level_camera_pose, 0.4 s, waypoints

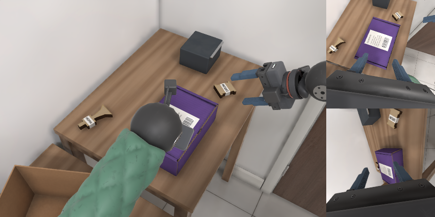R 212 590 570, -69 57 44, 49 82 -31, 70. L 23 595 441, 15 80 58, 91 12 -40, 70. Base. Camera 764, 1 76 65, 100 -1 0
R553647393431557544549582469070 L506649360515580558591512460070 B500500500

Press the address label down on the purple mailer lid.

R553648393431558543549582470070 L505649359515581557591512460070 B500501500
